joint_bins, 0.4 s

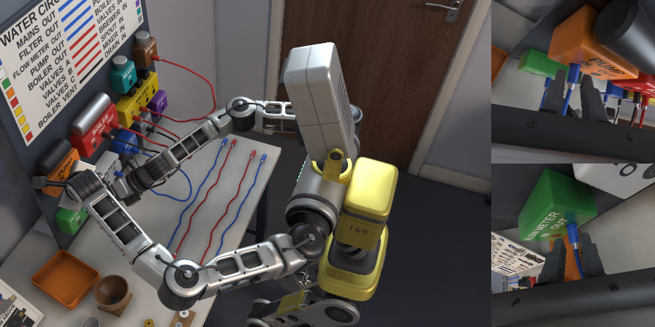R joints 89 -9 -98 54 -125 34 -77, 626 200 125, 66 52 -54, 0 -72 -70, 21. L joints 112 51 -94 74 -75 59 -145, 632 268 297, 63 -37 -68, 2 -87 49, 21. Torso joints 349. Base. Camera -33 853 1265, 22 -63 -75, -94 -35 2

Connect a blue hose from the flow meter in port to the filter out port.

156 146 130 215 104 216 198 48 157 149 121 165 97 151 180 48 128 128 128 128
